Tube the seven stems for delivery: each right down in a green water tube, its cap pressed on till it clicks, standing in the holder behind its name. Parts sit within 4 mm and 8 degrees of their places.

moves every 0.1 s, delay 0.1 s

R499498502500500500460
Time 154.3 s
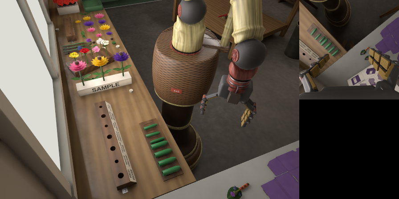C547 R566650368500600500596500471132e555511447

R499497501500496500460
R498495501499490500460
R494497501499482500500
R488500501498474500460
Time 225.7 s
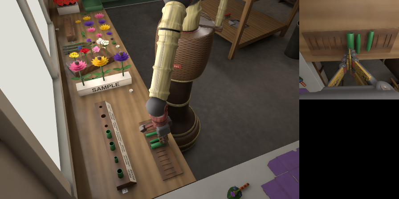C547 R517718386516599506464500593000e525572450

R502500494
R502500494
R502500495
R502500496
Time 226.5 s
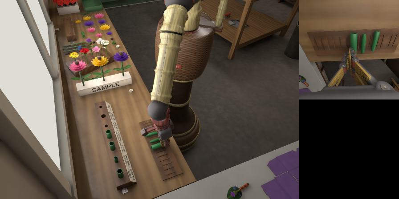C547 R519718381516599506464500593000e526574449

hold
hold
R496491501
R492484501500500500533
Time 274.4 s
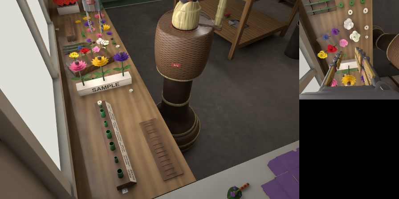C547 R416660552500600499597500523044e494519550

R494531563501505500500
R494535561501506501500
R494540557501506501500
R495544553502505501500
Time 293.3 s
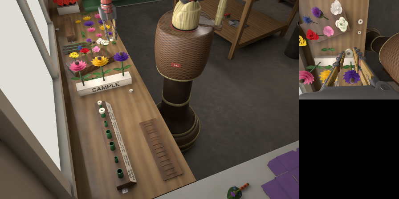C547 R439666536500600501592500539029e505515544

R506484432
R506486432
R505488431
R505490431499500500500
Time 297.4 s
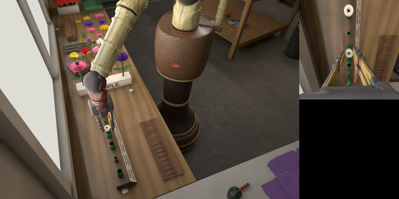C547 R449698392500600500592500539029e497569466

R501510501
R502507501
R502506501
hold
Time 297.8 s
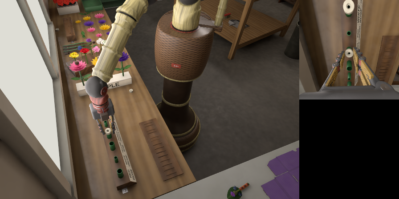C547 R449703392500600500592500539029e497573465

R501501501
hold
hold
R501498501
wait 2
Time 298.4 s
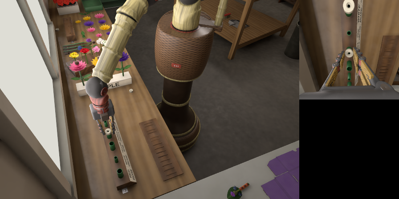C547 R449704391500600500592500539029e497574464

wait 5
R501498501500500500513
hold
hold
hold
hold
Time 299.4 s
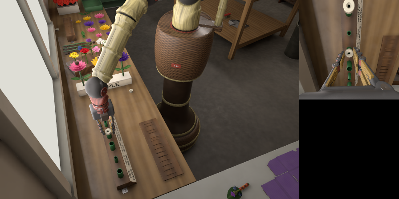C547 R449704391500600500592500539029e496573464

hold
hold
hold
R502496501
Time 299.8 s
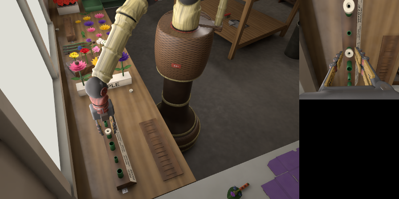C547 R449704391500600500592500539042e496573464

R501488502
R500479504500502500500
R494469511500507500503
R488465520499511500500
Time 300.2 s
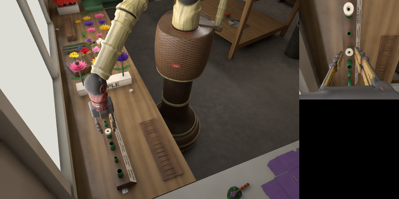C547 R449699392500600500593500537042e497570465

R477462532499514500500
R470462541499514500500
R466463546499514499500
R465464547499513499500
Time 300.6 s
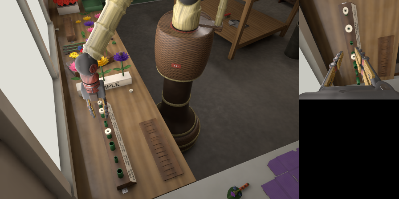C547 R439684405500600498598501519042e494558474

R465466547500513500500
R465466546500513500500
R465466546500513500500
R465466547500512500500
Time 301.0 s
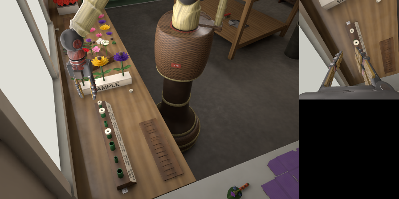C547 R424671424500600496600500501045e489547487

R465467548500512500500
R465467547500513500500
R467467545500513501500
R471469543501512501500
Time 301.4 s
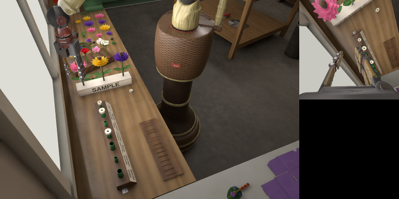C547 R410659442500600495599500484045e485539499

R478474538501511500500
R483479532500510500500
R489485525500508500500
R494488521500507501500
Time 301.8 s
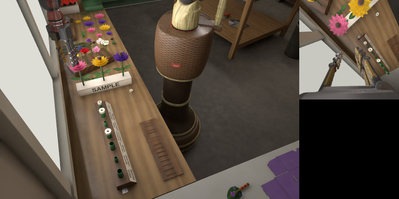C547 R401650455499600495596499471045e483535508

R499492516500505501500
R502495511500504500500
R502496505
hold
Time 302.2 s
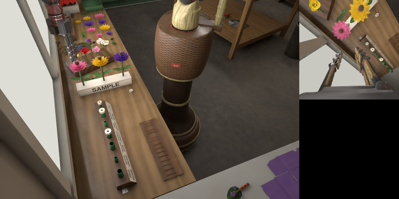C547 R399647462498600495593500463045e484532512

hold
hold
hold
hold
hold
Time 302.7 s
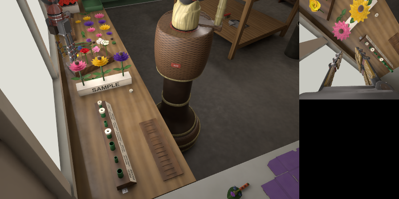C547 R399647462498600495593500463045e483532512

R502498501
R502498501
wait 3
B498498500
B495496500
B491493500
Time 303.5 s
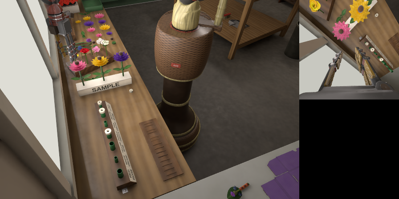C547 R399647462498600495593500463045e483532512

B487490500
B483487500
B479484500
B476481500
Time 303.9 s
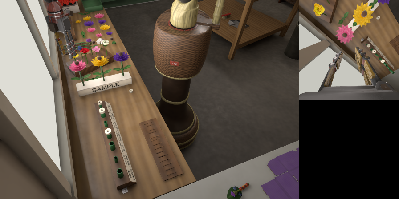C547 R397647469498600495593500463045e481532518

B473479500
B470477500
B466474500
B464472500
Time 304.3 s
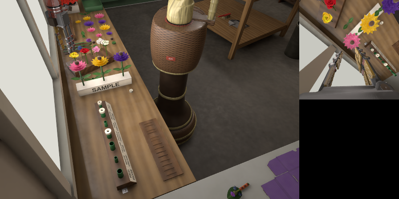C547 R392647480499600495593500463045e477532531

B461470500
B459468500
B457467500
B456466500
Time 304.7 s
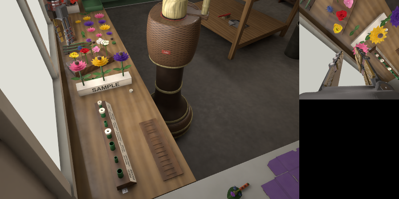C547 R386647498498600495593500463045e470532549

B455465500
B453463500
B452463500
B452463500
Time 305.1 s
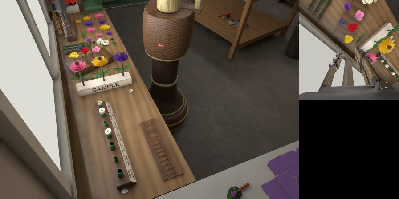C547 R376647522498600495593500463045e462532570

B452463501
B452462501
B453463500
B454464500
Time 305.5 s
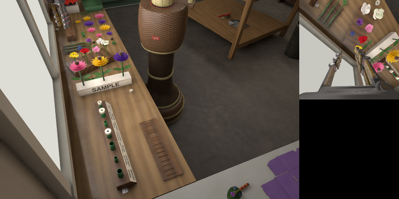C547 R368647545498600495593500463045e453532592

B454465500
B456466500
B458467500
B460469500
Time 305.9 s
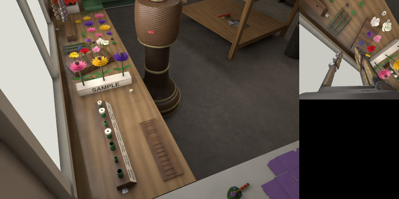C547 R360647566499600495593500463045e445532614

B461470500
B464472500
B467474500
B471477500
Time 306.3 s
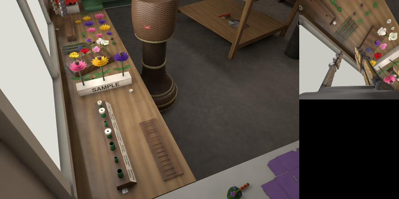C547 R353647584499600495593500463045e438532632

B474480500
B477482500
B480485500
B484487500
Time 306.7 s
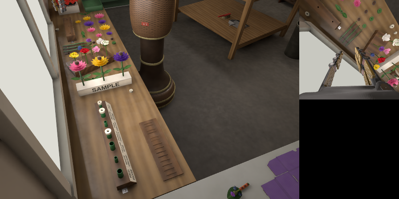C547 R348647596499600495593500463045e433532645

B488490500
B491493500
hold
hold
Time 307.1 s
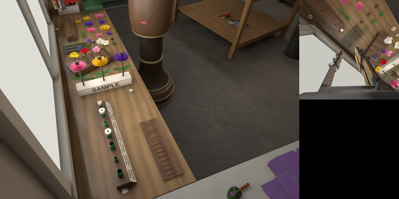C547 R346647602499600495593499463045e431532651

hold
hold
hold
hold
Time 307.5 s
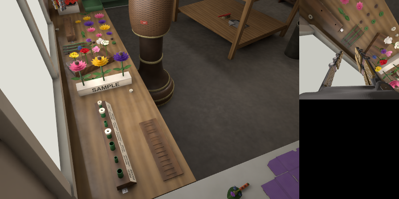C547 R347647601498600495593500463045e431532652

hold
hold
hold
R500498510500503500500
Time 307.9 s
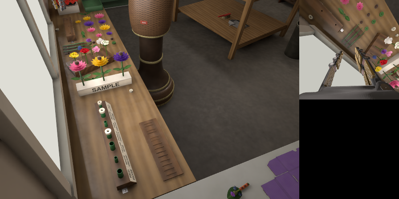C547 R346647602499600495593500463045e431532652

R496500521500506500500
R491508538500508500500
R487518550501509500500
R483527557501510500500
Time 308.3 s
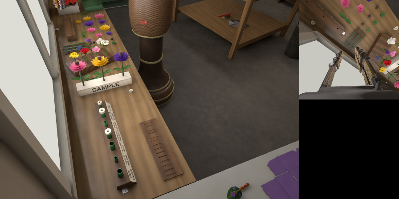C547 R344649611498600495590500456045e430532655

R480530556501510500500
R478533554500510500500
R476534552500511500500
R475536551500511501500
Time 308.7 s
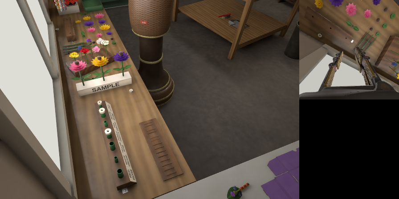C547 R334662634498600496582499443045e422537663

R473536549501511501500
R471538547500512501500
R468539545500512502500
R466540542500513502500
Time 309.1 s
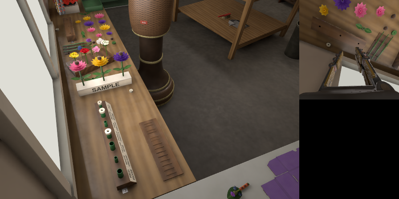C547 R323678653498600496572499431045e411548672

R464540538500514502500
R463540532499514503500
R464539527499514503500
R469534520499513503500
